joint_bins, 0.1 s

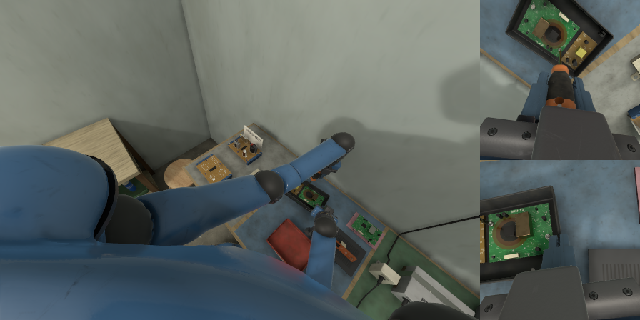R joints 4 -20 115 -14 -55 22, 448 -290 845, 62 -25 -74, -38 -92 -1, 2. L joints -42 54 44 0 -98 -135, 553 -207 971, 0 0 -100, -5 100 0, 33. Torso joints 708. Base. Camera 98 21 1622, 54 17 -83, 30 -95 0

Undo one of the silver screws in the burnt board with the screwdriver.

128 128 128 128 128 128 1 128 128 128 128 128 128 62 128 128 128 128
